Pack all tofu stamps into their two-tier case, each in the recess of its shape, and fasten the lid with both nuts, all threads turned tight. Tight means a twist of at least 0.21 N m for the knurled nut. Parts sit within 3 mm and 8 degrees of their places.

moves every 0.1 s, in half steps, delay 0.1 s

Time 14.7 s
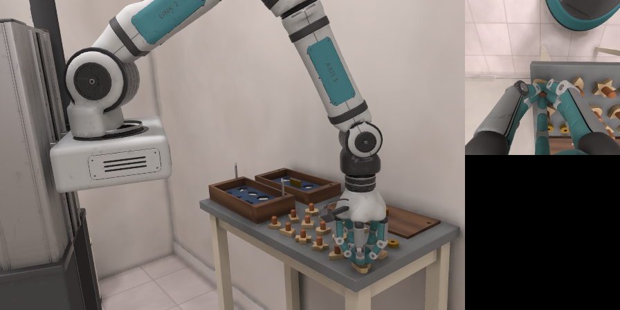C514 R558611449500600500534500594009t500488647i512496647m508510647r492510647l489496647e508459450

R495464503500494500500l512504493
R483450523500486500500
R463450556500476500500
R450456580500470500500
R444466587502468500500
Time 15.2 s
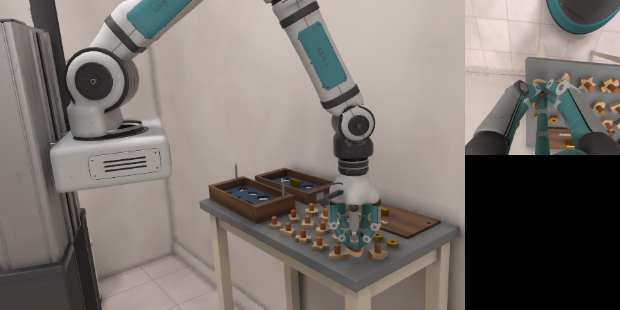C514 R552601457500600499521501598009t500488647i512496647m508510647r492510647l489496647e500449456

R442476588502468500500
R442482588500468500500
R442484590500470500500
R442488590502470502500
R442488590502468502500
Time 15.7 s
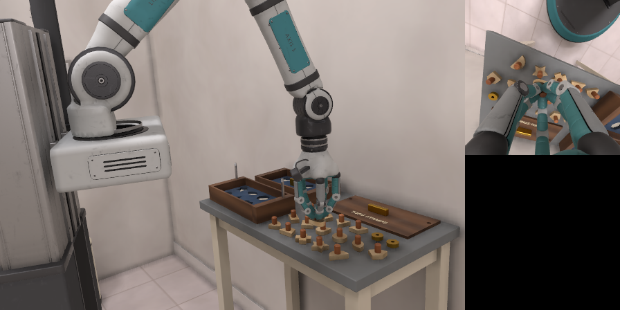C514 R537595482501600499492501600009t500488647i512496647m508510647r492510647l489496647e490442470

R440490590502468500500
R442490590502470500500
R442492588502470500500
R442494590502468500500
R442496590502468500500
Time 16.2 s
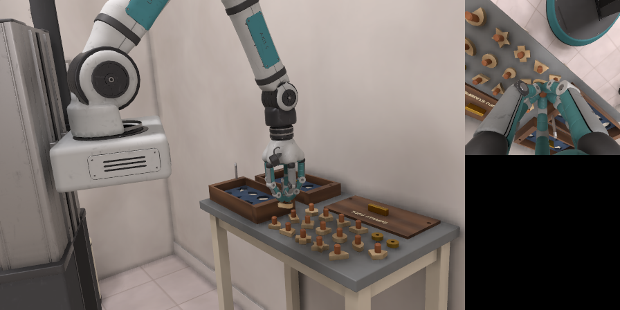C514 R522593508500600499463501593009t500488647i512496647m508510647r492510647l489496647e481440483

R442498590502468500500
R442500590502470502500
R442504588502470502500
R442512588502468500500
R448522577502472500500
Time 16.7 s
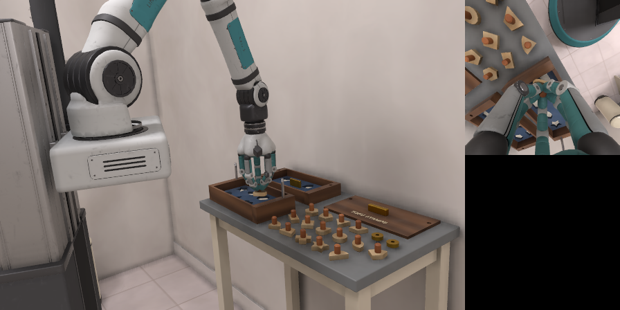C514 R507594533500600499437501578009t500488647i512496647m508510647r492510647l489496647e473443497

R460536557502482500500
R477536534502490500500
R491526513
R498512500
hold
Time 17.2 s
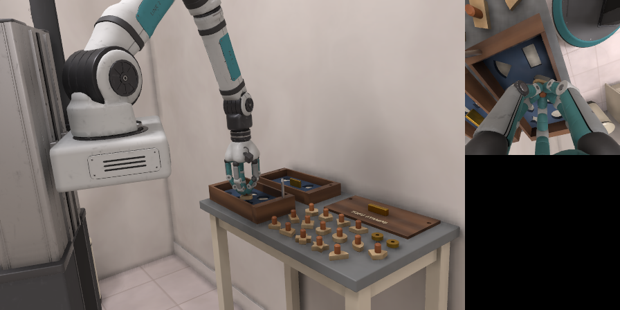C514 R500602545500600500428500569009t500488647i512496647m508510647r492510647l489496647e473449505

hold
hold
R498498498
R499502496
R497506495
R497508495500502500500
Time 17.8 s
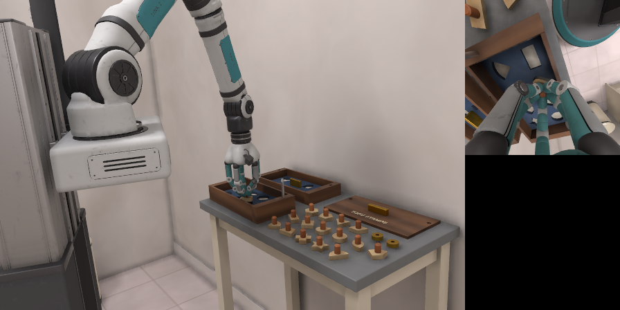C514 R500603544500600500428500569009t500488647i512496647m508510647r492510647l489496647e473450505

R498508498
R498510498
R498510498
hold
hold
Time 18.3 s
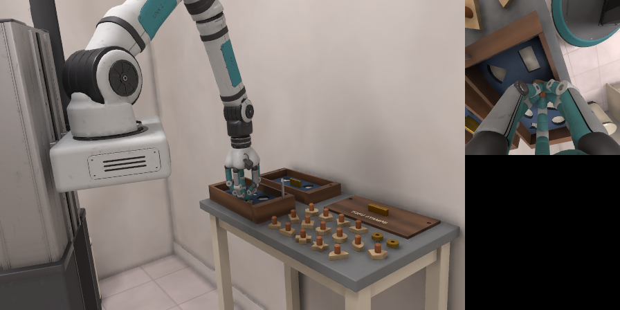C514 R500606544500600500428500570009t500488647i512496647m508510647r492510647l489496647e474452507

Rt500509495i489504494r508489493l511504494
Rt500504498i495502497m496495496r504495497l505502497
R498500498t500499500i500499500m500500501r501500500l501500500
Ri501500500m500501500r500501500l499500500
R500500498r499501500
Rt500500499i501500499m500500499l499500499
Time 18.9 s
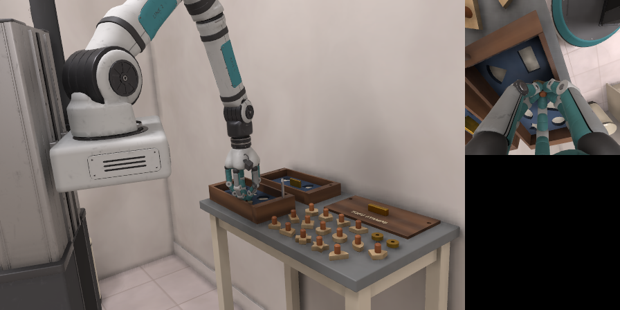C514 R500606544500600500428500570012t500487647i513496647m509512648r492512648l487496647e474452507

R498498498t500499499m501501499r499501499l499499499
R498496498t500494499i505498499m503504499r497504499l495498499
R498492498t500491500i509497500m505507499r495507499l492497500
R498476498t500493500m504505500r496505500l494498500
R501456496500502500500i505498501
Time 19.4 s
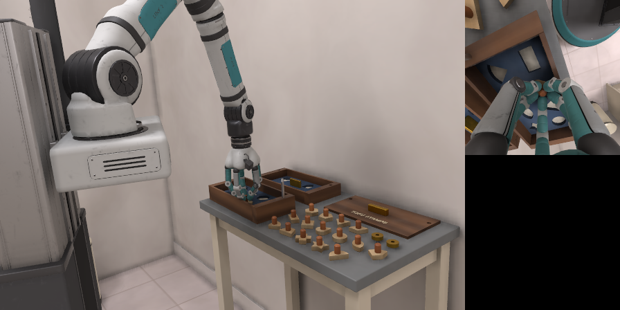C514 R500605544500600500428500570024t500480646i518494646m512516646r488516646l482494646e473450506

R510432490500516500500i501500500m500501500r500501500
R522416480500534500500i499500500
R541420465500556500500
R558434454500572500500
R570450446500578500500
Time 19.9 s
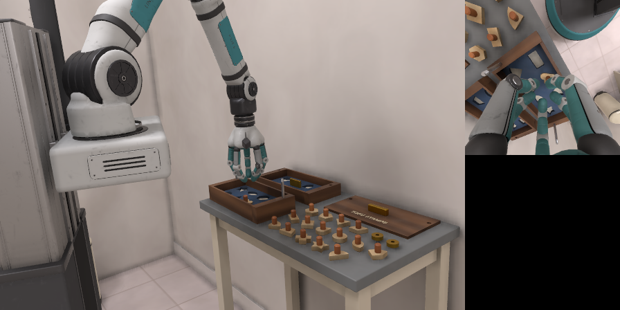C514 R506586539500600500454500589028t500478646i521493646m513518646r487518646l480493646e470439492

R575462441500578500500
R577472440500578500500
R575486439500578500500
R561524451498578500500
R544564464498576500500
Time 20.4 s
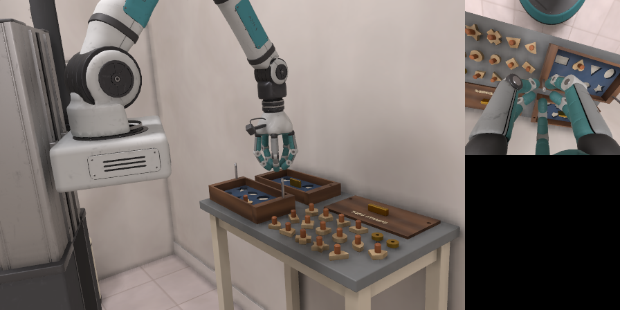C514 R527580523500600501527499596028t500478646i520493646m512518646r487518646l480493646e478438483

R525588478500562500500
R513592488500544498500
R503582494500522498500
R500564498
R498538498
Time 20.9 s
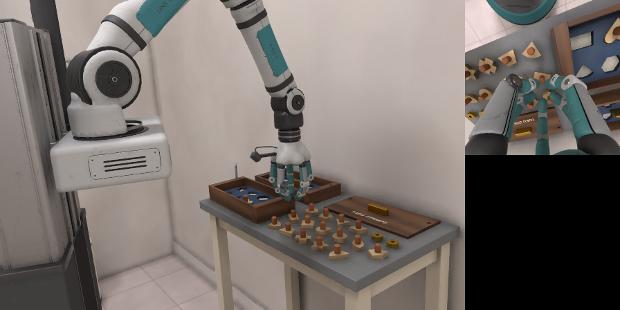C514 R532602519500600500564500577028t500478646i520493646m512518646r487518646l480493646e491452490

R498516498500500500500
R498504498
hold
R498498498
hold
Rt500501500m500499500r500499500l501501500
R499506496t500504500i496501500m498496500r502496500l504502500
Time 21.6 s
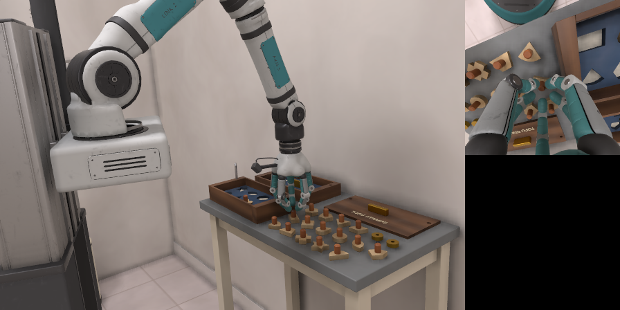C514 R532606519500600500564500577027t500478646i520493646m512518646r487518646l480493646e492454491

R501514496
R501516496t500504500i496502500m497496500r503497500l504501500
R498514498t500504500i496502500m497496500r503496500l504501500
R498508498t500504500i496502500m497496500l504501500
R500504498t500504500i496501500m497496500r503496500l504501500
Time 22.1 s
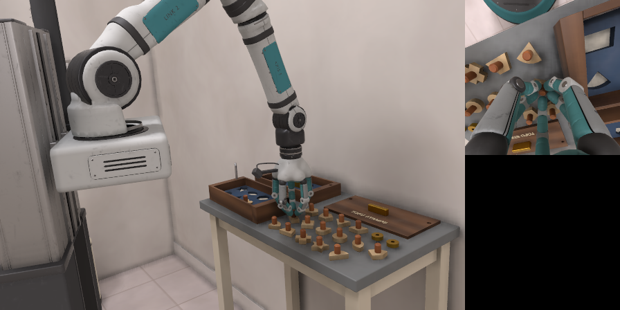C514 R532610519500600500564500577015t500485646i515495646m509512647r491513647l485495647e494457492

Rt500504500i495501500m497496500r503496500l505501500
R498498498t500501500i495501500m499499500r503496500l505502500
Ri498501499m498498498r501499499l502501499
Rt500504498i494502496m495494496r504495496l506502496
R498496498t500508496i490503493m493490493r506491493l510503493
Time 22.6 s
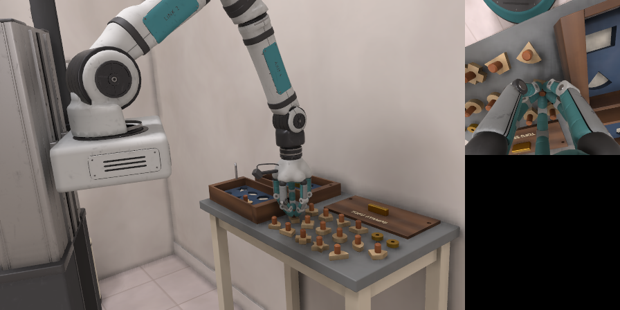C514 R532610519500600500564500577011t500486647i513496647m508511647r492511647l487496647e494457492

R498476498t500509495i488504492m492489492r507490492l512504492
R498452500r507490493
R496422501500492498500m493490493
R489404502500484500500
R471406511500478500500
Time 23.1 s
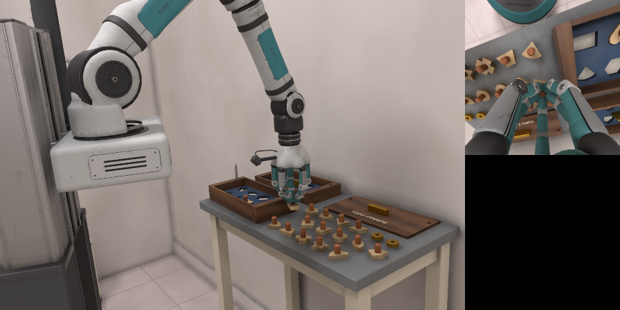C514 R531595519500600500559500581009t500487646i512496646m507510646r493510646l488496646e486446487

R449426523500472500500
R426460536500466500500
R412494544500466502500
R417528539500466502500
R433550530500468500500
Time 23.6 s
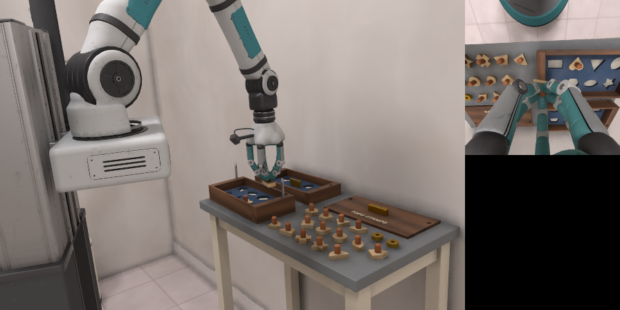C514 R512588529500600500533500594009t500487646i512496646m507510646r493510646l488496646e474439490

R460564517500476500500
R484564507502484500500
R496546499
R498522498
R498504498500500500500
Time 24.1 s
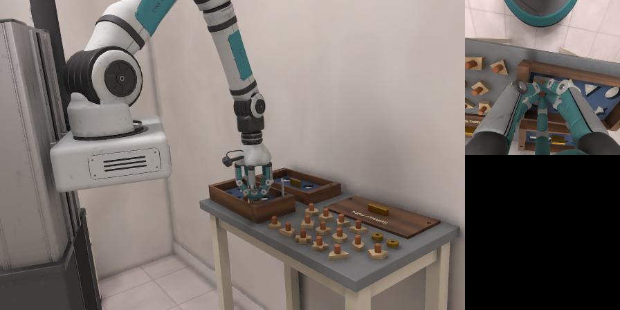C514 R507602532500600500520500598009t500487646i512496646m507510646r493510646l488496646e478447498

hold
R498498498
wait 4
R498502500
R498506500
R498508498
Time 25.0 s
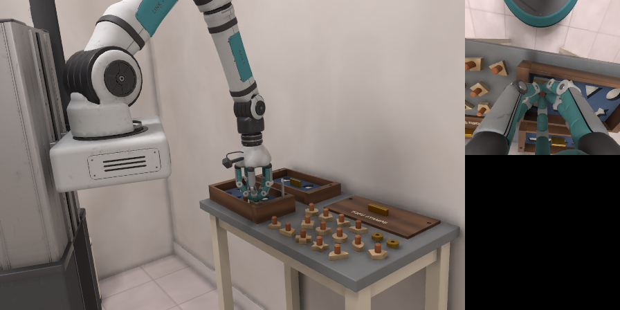C514 R507603532500600500520500598009t500487646i512496646m507510646r493510646l488496646e478448499

R498508498
R498510498
R498510498
Ri489503494m494490494r506491494l512503493
hold
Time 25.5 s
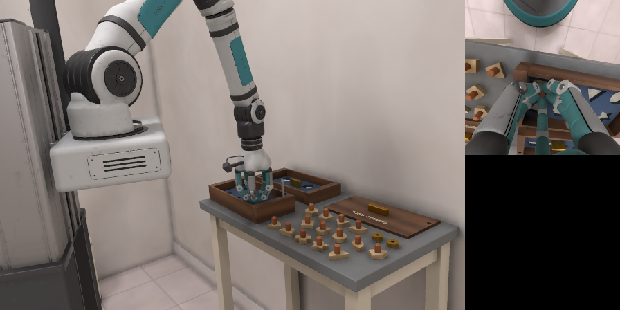C514 R507605532500600500520500598009t500487646i512496646m507510646r493510646l488496646e479450500

hold
Rt500506496i492502495m495493495r504494496l508502495
R500500498t500502499i498501499m499498499r501498499l502501499
R500502498t500499500i501500500m500501500r500501500l499500500
Rr500501500
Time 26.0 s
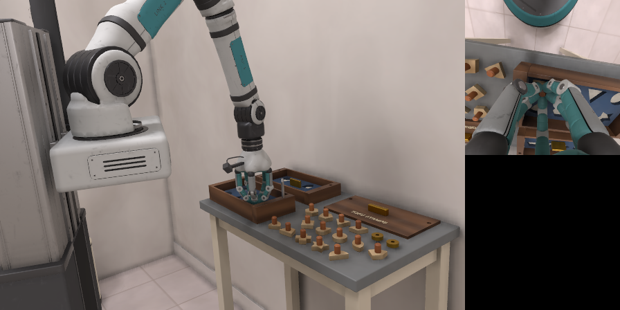C514 R507606532500600500520500598010t500486646i513496646m508510647r492510646l488496646e479450500

Rt500499500i501500500m500501500r500501500l499500500
R498496498t500499500m501501500r499501500
Rt500497500i503499500m502502500r498502500l497499500
R498492498t500494500i507498500m505506500r496505500l493497500
R498476498i506498500m504505500r496505500
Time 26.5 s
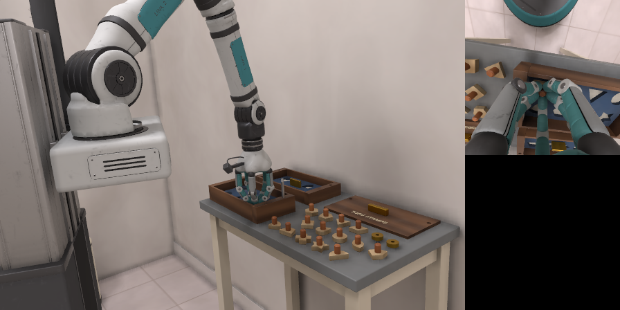C514 R507606532500600500520500598016t500484647i515495646m509512647r491512646l486496646e479450500

R501456494502502500500t500496500l495498500
R511438476500504500500m501502500
R525430456500504500500
R539448434500508500500
R547476417500510500500
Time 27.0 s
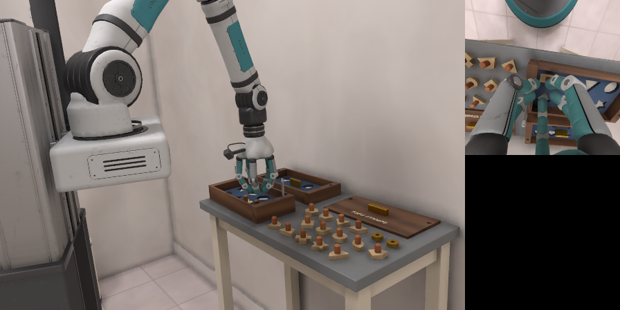C514 R511592526500600501523499597026t500479647i520494647m513517647r488517646l480493646e476440489

R552498410500510500500
R552508410498512500500
R552516412498512500500
R552522412500510500500
R552526412500510500500
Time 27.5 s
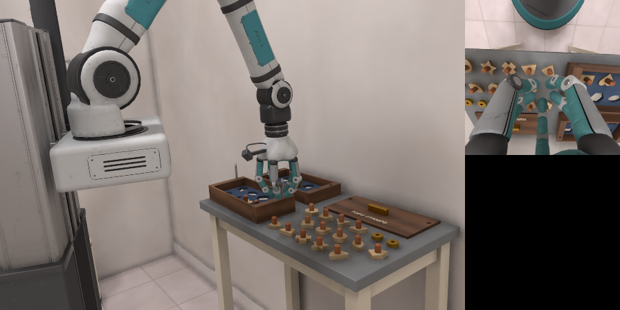C514 R525593502500600501533500594027t500479647i520494647m513517647r488517646l480493646e485441477

R552526412498512498500
R549528414498512498500
R547530417498510500500
R539532434498508500500
R526532452
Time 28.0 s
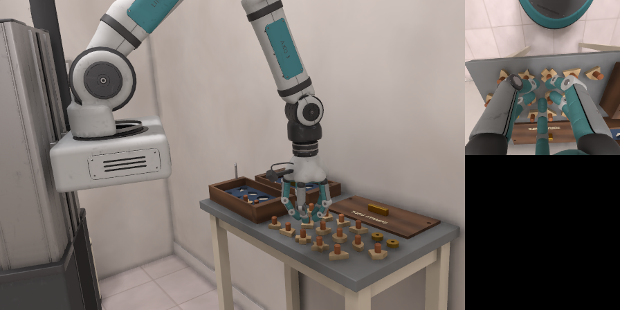C514 R538601479499600500542500591027t500479647i520494647m513517647r488517646l480493646e497448467

R513524474500502498500
R504514491
R498504500
hold
hold
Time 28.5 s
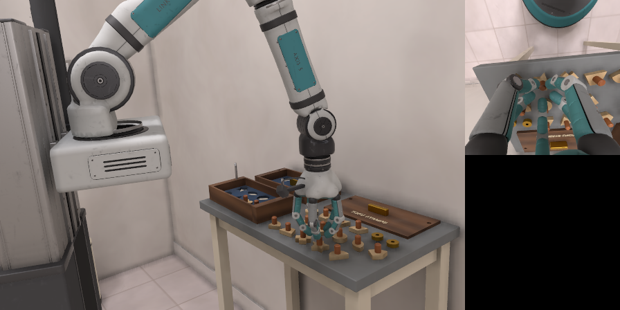C514 R541606475500600500544500590027t500479647i520494647m513517647r488517646l480493646e500450465

hold
R498508498t500503500i497501500m498497500r502497500l503501500
R498516498t500505500i495501500m497496500r503496500l504502500
R498516500m497496500
R498512500t500505500i495501500m497495500r503496500l504502500
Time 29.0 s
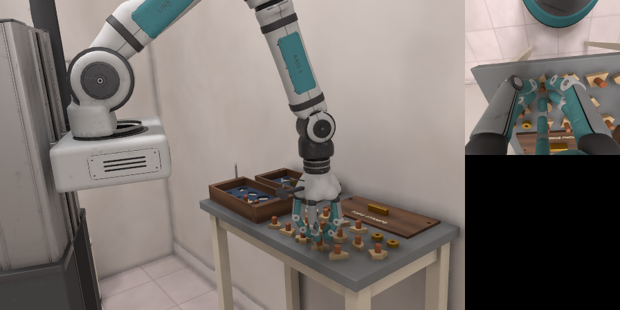C514 R541609475500600500544500590021t500482647i518494647m511515647r489515647l482494647e502452466

R498508498t500505500i495502500m497495500r503496500l505501500
R498506498t500505500i495502500m496495500r503496500l505501500
Rt500505500i495502500m496495500r503496500l505501500
Rt500500499i494502500m499499500r500500499l501500500
Rt500503498i496501498m497496497r503496498l503501498
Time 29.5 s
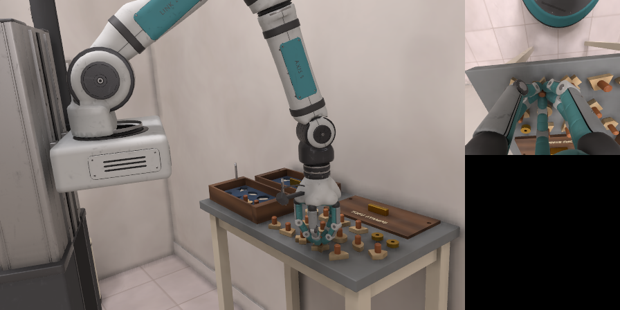C514 R541610475500600500544500590011t500487648i513496648m508510648r492511648l487495647e503453466

Rt500506496i492503495m494492494r506492495l508503495
Rt500509495i489504492m492489492r508489493l512504493
Rt500507496i491503494m494492494r506492494l509503495
R498484500500502500500t500507497
R498462502
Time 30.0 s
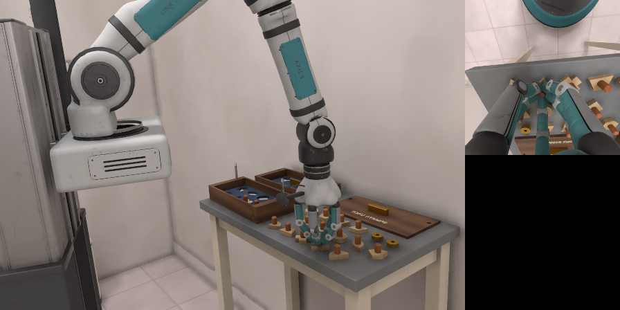C514 R541610475500600500544500590009t500487646i511496647m507510647r492511647l487495647e502453466

R490440518500504500500r506492495
R477428544500508500500m494491494l509504494
R468432571500510500500t500507496i490503494m493491494r506491494l510504494
R460448588500510500500t500508495i489504493m492490493r507489493l511504493
R457464595500510502500t500509495i488504492m492489492l512504493
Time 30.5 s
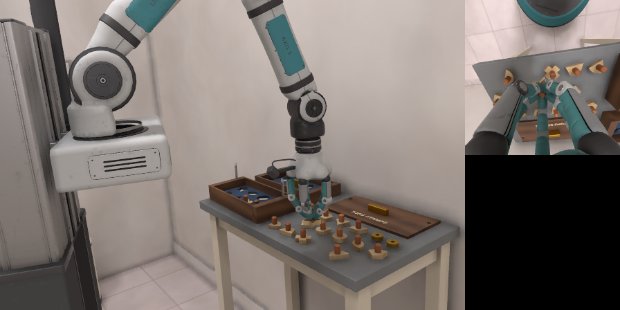C514 R536594487501600500550500587009t500488647i511496647m507510647r492511647l487496646e489441472

R454474599502510502500
R454482601502510500500r508488492
R454486601502510500500
R454488601502510500500
R454492601502512500500
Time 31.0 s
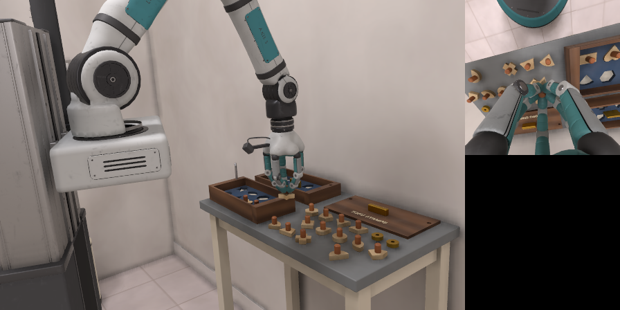C514 R524589515500600500558500582009t500488646i511497646m507510647r492511647l487496646e479440484

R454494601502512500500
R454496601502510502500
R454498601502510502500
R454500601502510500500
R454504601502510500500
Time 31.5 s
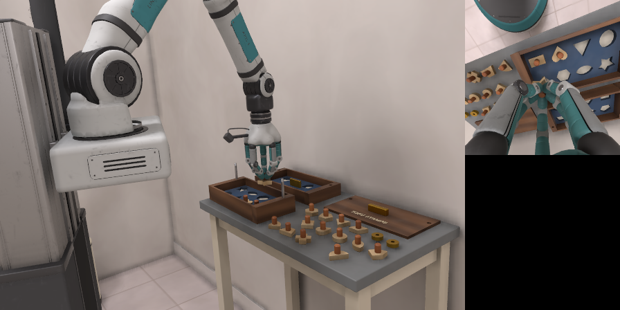C514 R512588543500600500566500575009t500488646i511497646m507510647r492511647l487496646e473444498

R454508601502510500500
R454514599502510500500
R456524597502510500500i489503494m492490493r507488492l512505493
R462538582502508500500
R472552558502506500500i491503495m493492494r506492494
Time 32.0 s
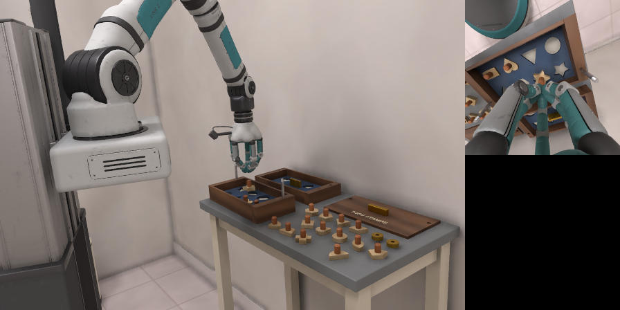C514 R501593571500600500573500569003t500490645i508497645m506507645r494508645l490497645e468455513

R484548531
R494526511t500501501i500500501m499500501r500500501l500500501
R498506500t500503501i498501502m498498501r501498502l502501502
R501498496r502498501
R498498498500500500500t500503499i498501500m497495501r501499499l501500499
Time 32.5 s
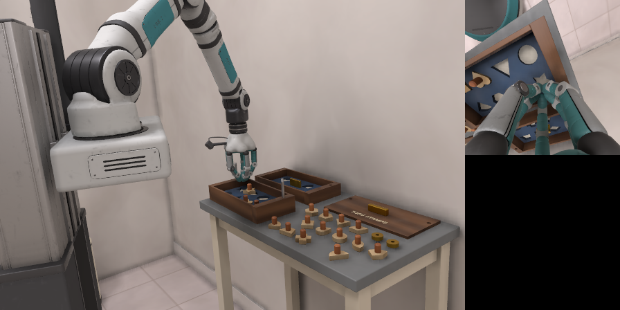C514 R498601577500600500574500567007t500489648i510497647m506509648r493509648l488496648e469461518

R499490496t500496499i504499499m502502499r498503499l498499499
R502480490500498500500t500493498i507497498m504505497r496505498l494498498
R512480470500494500500t500490499i510497499m506508497r495508499l492497499
R525486444500490500500
R526496442500490500500
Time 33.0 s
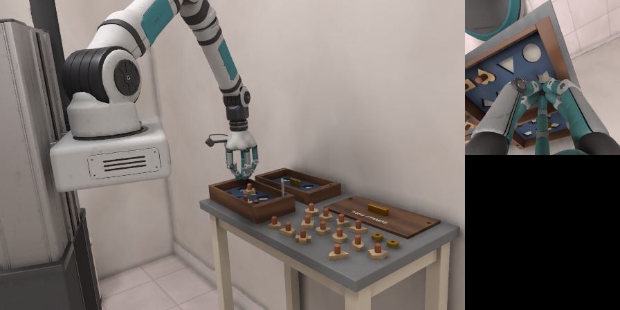C514 R500599573500600500572500569020t500481647i517495646m510514646r490514646l483494646e470457514

R519502457500492500500
R508506479i501499500
R502506492
hold
R498500498
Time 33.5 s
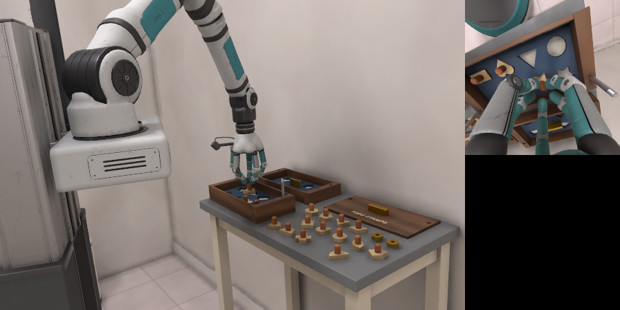C514 R503600566500600500569500573027t500478647i520493647m512517647r488517646l480493646e472456512

hold
hold
R498504498t500501500i499501500m499499500
R499512496t500505500i496502500m497496500r502497500l503501500
R499516496t500506500i495502500r502496500l504502500
R498514498t500506500i495502500m497495500r502496500
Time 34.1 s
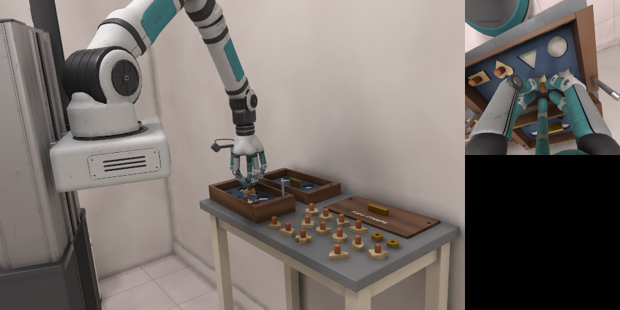C514 R503602565500600500569500573023t500481647i519494647m511516647r488517647l481493646e472458513

R498508498t500506500i494502500m497495500r503496500l504502500
R498504498t500506500i494502500m497495500r503496500l504501500
Rt500506499i494502499m496495499r503496500l504501500
Rt500501499i494502499m499499499r503496500l505501500
Ri498500499r500500499l505502500
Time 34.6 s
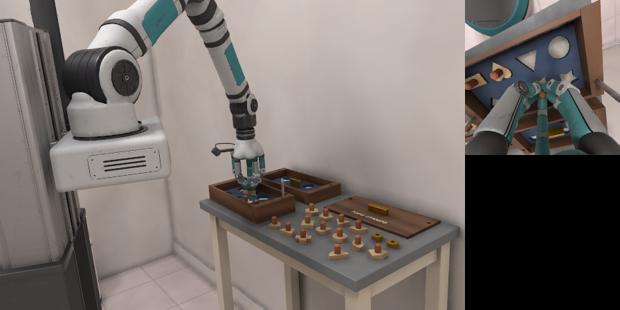C514 R503604565500600500569500573011t500488648i512496647m508511648r491512647l486495647e473459514

Rt500505498i494502497m496494497r503495497l504501498
Rt500509496i490503494m493490494r506492494l508503494
hold
R498490500
R498480502500502500500r506492495
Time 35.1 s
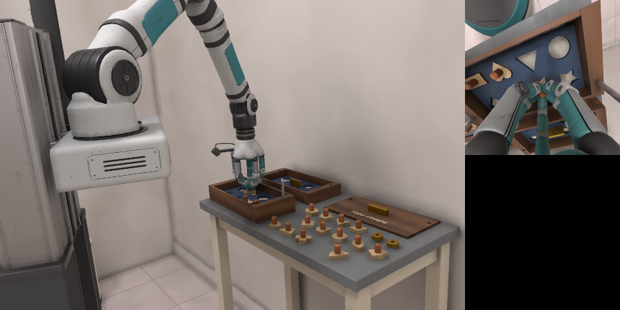C514 R503604565500600500569500573010t500489647i511497647m507510647r492512647l487496646e473458513

R488476520500506500500
R475484546500508500500
R471496555500508500500
R477504544500506500500
R487506524
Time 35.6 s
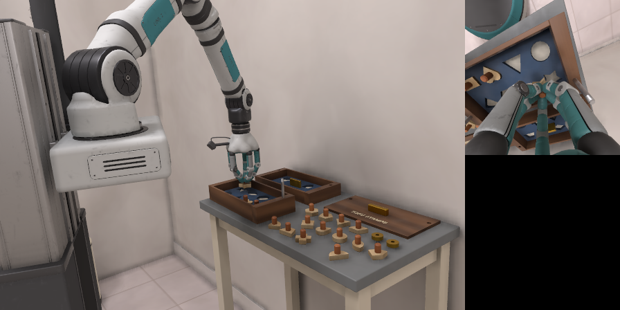C514 R499601575500600500573501569010t500489647i511497647m507510647r492511647l487496646e469460517

R495504507502502500500
R498502500
hold
hold
hold
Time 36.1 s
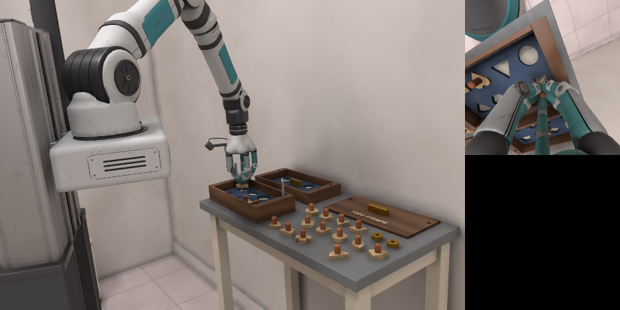C514 R498602577499600500574500568010t500489647i511497647m507510647r492511647l487496646e469461518

R498500498
R498502500
R498504500500502498500
R498506498
R496508497
R498510498
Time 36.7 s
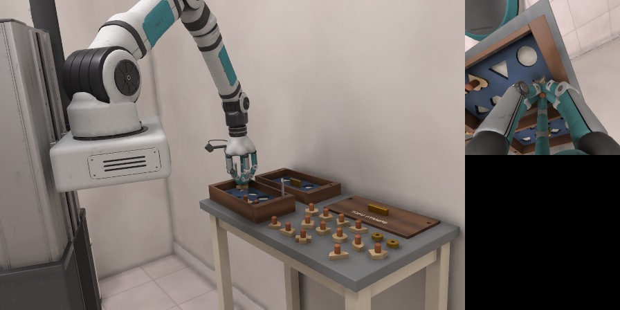C514 R498604577500600500574500567010t500489647i511497647m507510647r492511647l487496646e469463519

R498508498
hold
hold
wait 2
R498500498t500504498i495502497m497494497r504495497l505502497
Rt500501500i499500500m499499500r501499500l501500500
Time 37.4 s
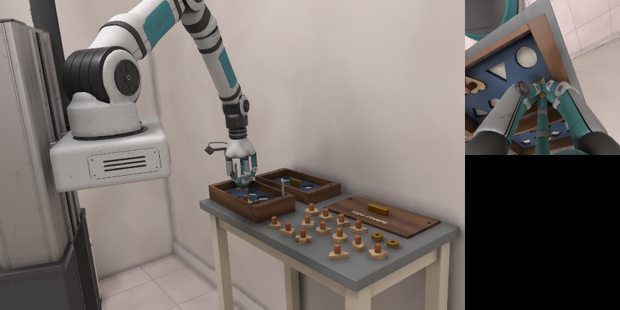C514 R498606577500600500574500567010t500488647i511497647m507510647r492511647l487496646e469464519

R498500498t500499500i501500500m500501500r500501500l499500500
Rm500501500r499501500
Rt500499499i501500499m501501499l499500499
Rr499501499
R500496500t500496500i505498500m503503500r497504500l496499500
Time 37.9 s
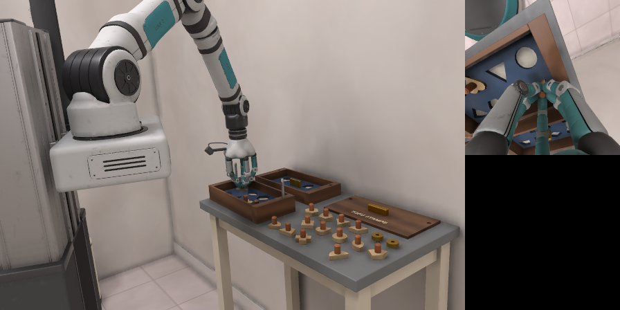C514 R498606577500600500574500567013t500487647i512496647m508512647r491512647l485495646e469464519

R500492498t500491500i510497500m504506500r495508500l493498501
R501472496i512496500r494509500l492497501
R507452487500502500500i511496500r494509500l495498500
R530442463500504500500t500499500i504499501r498503501l499499500
R555444437500506500500i499500501r501499501l501500500
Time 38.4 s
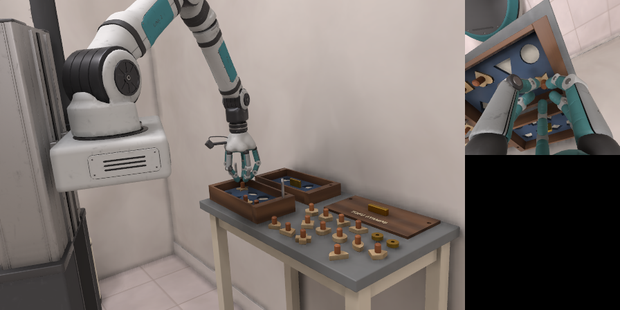C514 R501598574500600500575500566031t500478647i524492646m512518647r485521646l478493647e469457515

R568456424500508500500i497501500m500500499r503496500
R571466420500508500500
R573474418500506500500
R573478417498506500500
R574482415498506500500
